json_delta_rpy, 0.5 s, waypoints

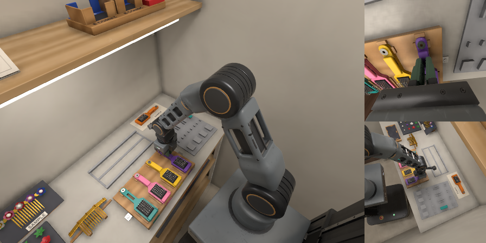R 460 37 63, 1 0 -100, 17 -99 0, 8. Base. Camera 89 321 759, 47 -49 -73, -71 -70 1

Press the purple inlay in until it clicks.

{"arm": {"position": {"x": 0.0, "y": 0.0, "z": -18.6}, "grip": 0.09}}
